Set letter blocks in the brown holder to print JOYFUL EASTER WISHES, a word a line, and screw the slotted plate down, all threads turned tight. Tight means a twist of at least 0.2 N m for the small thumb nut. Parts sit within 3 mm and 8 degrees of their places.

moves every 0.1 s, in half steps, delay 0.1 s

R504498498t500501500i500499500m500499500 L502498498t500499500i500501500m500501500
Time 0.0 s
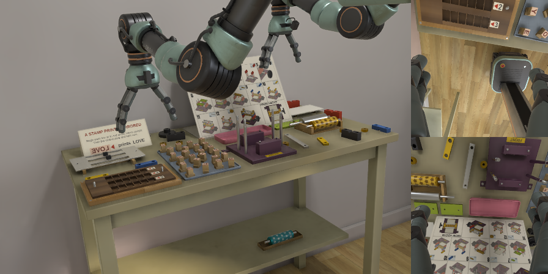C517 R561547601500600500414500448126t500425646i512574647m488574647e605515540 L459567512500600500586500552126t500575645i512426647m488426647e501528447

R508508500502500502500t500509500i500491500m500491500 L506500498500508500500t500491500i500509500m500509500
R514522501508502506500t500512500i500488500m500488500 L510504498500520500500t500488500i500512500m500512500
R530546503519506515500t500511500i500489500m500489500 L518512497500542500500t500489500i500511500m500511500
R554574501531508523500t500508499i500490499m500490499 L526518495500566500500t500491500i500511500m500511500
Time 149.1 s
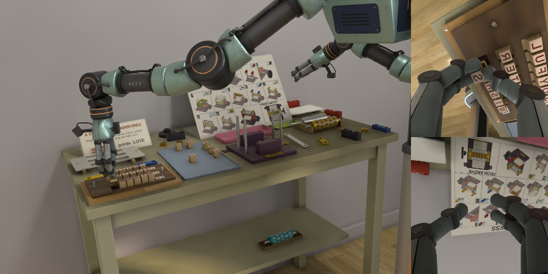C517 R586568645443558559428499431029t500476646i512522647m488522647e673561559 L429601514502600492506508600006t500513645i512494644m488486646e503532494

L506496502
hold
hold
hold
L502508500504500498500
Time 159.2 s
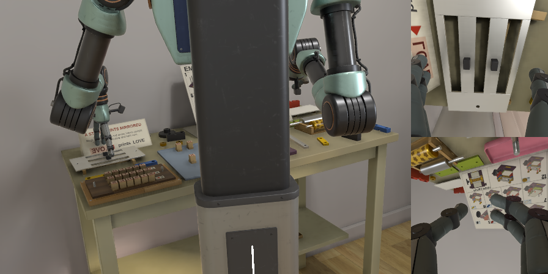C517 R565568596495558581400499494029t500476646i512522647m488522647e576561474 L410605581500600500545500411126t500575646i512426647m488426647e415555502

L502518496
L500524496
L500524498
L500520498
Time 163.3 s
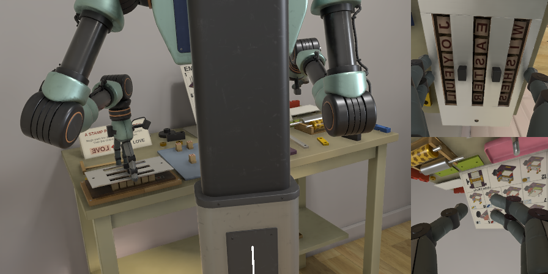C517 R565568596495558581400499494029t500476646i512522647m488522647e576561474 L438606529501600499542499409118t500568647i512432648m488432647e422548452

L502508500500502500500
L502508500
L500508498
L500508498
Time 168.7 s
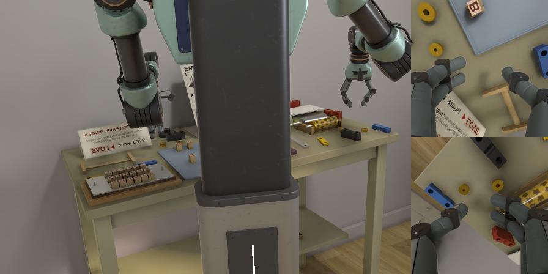C517 R633593615501600508402499522029t500476646i512522647m488522647e621539533 L451598599500600500488500401042t500535646i512476647m488475646e457558524

R532570508488504501500 L512498580502518500500t500498499i500504499
R514560501494502498500 L509502558502514500500t500492497i500508498m500508498
R502536498 L503508526t500498500i500501500m500501500
R498514494 L500514506502502500500t500490498i500505499m500505499
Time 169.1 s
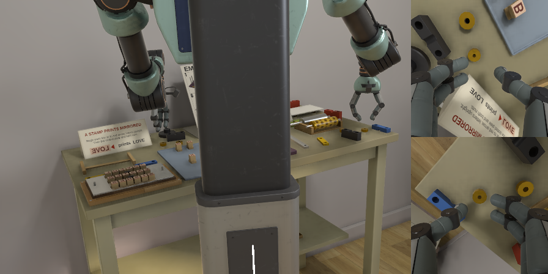C517 R639606617499600500403499524029t500476646i512522647m488522647e615539541 L454599614500600500477500403028t500526644i512481646m488480646e457552535

L498518498t500501501i500496501m500497501
L498512496t500500501m500497501
hold
L500500498
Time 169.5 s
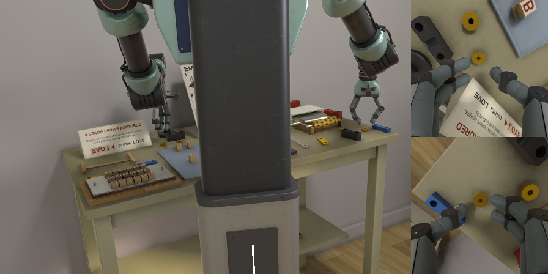C517 R639607616500600500403500524029t500476646i512522647m488522647e615539541 L454602614500600500476500403028t500524645i512479646m488479646e457552535

hold
hold
hold
L496498496
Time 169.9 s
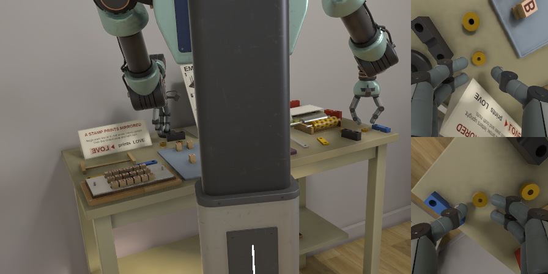C517 R639607617500600500403500524029t500476646i512522647m488522647e615539541 L454602614500600500476500403029t500524646i512478647m488478647e457552535

R498496496 L496496496
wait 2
R498496498
hold
R498502498 L498510498
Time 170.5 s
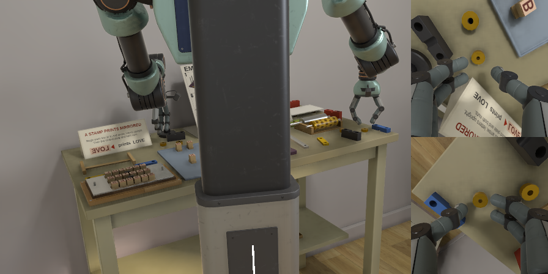C517 R639607616500600500403500524029t500476646i512522647m488522647e615539540 L454602614500600500476500403029t500524646i512478647m488478647e457552534

R498516500 L498532498
R500524500 L498542498
R498526500 L498536500
R498522498500500500500 L498526500
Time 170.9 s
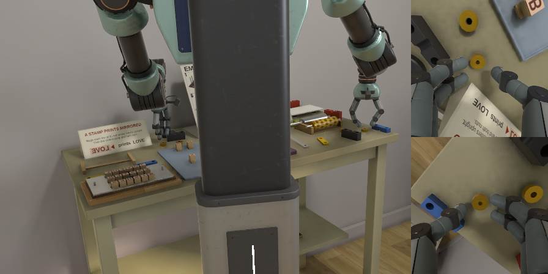C517 R639611617500600500403500524029t500476646i512522647m488522647e613539542 L454609614500600500476500403029t500524646i512478647m488478647e457553534

R498514496 L498524498
R500506496 L498522496
L498516496
L498508498
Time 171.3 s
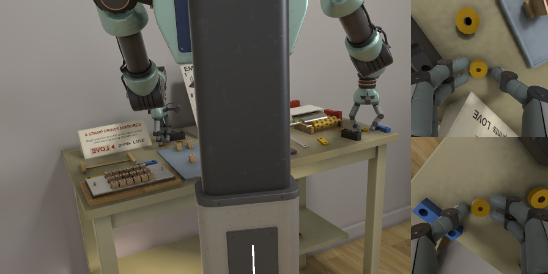C517 R639615617500600500403500525029t500476646i512522647m488522647e613539543 L453614614500600500476500403029t500524646i512478647m488478647e456553534

hold
hold
Rt500508500i500495500m500495500 Lt500492500i500507500m500505500
Rt500511500 Lt500489500i500510500
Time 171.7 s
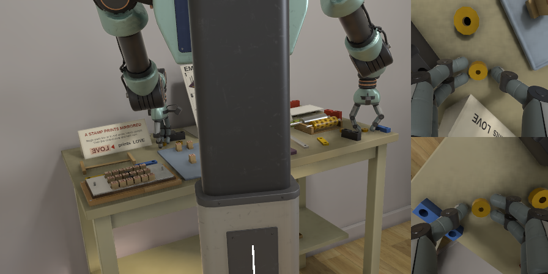C517 R639615617500600500403500525027t500477646i512521647m488521647e613539543 L453615614500600500476500403027t500523646i512478647m488478647e456553534

Rt500505500i500494500m500494500 Lt500494500i500505500m500505500
Rt500502500i500494500m500494500 Lt500494500i500505500m500505500
Rt500503499i500497499m500497499 Lt500500499i500500499m500505500
Rt500510497i500495498m500495498 Lt500496498i500504499m500502499
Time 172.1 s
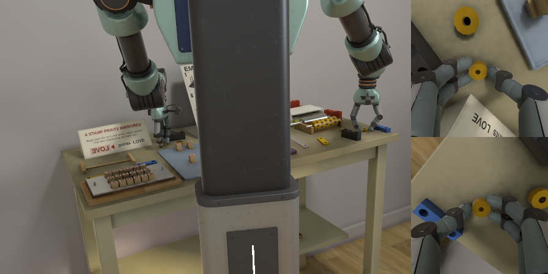C517 R639614617500600500403500525018t500482646i512517647m488517647e613539543 L453614614500600500476500403018t500518646i512483647m488483647e456553534

Rt500515494i500492496m500492496 Lt500491496i500507497m500505497
Ri500491496m500491496 Lt500485495i500511497m500508497
R498490498t500514494i500490496m500489496 L498492498t500485494i500511496m500509496
R498474498 L498478496t500486495m500509497
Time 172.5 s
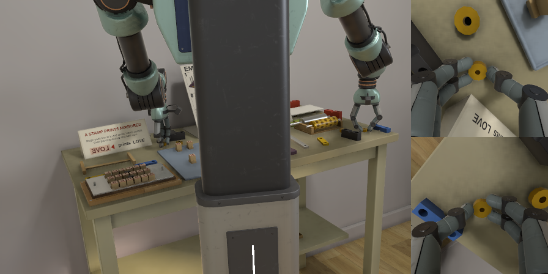C517 R639614617500600500403500524015t500485645i512517646m488517647e613539543 L453614614500600500476500403015t500516645i512483647m488483646e456553534

R498452496500498500500t500509497i500493498m500492498 L498456498i500512496
R496428494 L500432498500498500500
R486418491500488500500 L502418500500488500500
R467428486500466500500t500510496m500491497 L502426500500470500500
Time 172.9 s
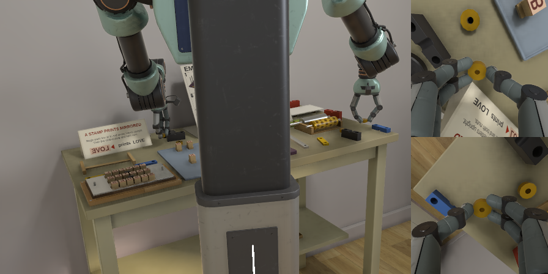C517 R638601616500600500402500520016t500484646i512517646m488517647e617539539 L454601614500600500480500402015t500516645i512483647m488484646e457552535

R447452479498444500500t500512495i500491497m500490496 L504450502500446500500
R425474474498420500500t500513495i500490497m500489496 L506474504500422498500
R408492468500406502500 L506490504500408498500
R402498465500398502500 L506496506500402500500
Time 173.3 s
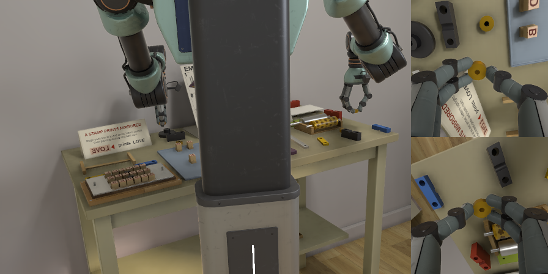C517 R623595611500600500406500466015t500485645i512516646m488517647e616544532 L455595615500600500533500405015t500516645i512483647m488484646e458551537

R408498464500402500500 L508498506500400500500
R412498466500406500500 L510500504500398500500
R427496471498420500500 L508498504500398500500
R447496479498444500500 L508498506500398500500
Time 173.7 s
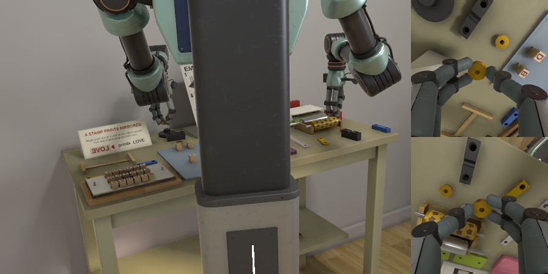C517 R605595605500600500449500414015t500485645i512516647m488517647e609551526 L457595617500600500588500453015t500516645i512483647m488484646e460550538

R469498487500470502500 L508498506500400500500
R488500495500488502500 L510498506500398500500
R498498498 L510498504502398500500
L510498504502398500500
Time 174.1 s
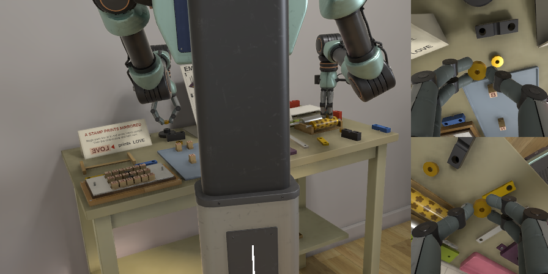C517 R601595603500600500461500408015t500485645i512516647m488517647e607552525 L459595619500600500597500526015t500516645i512483647m488484646e461549540

R500496498500500500500 L508498504500402500500
L506498506500410500500
L506498504500422500500
L504498502500444500500
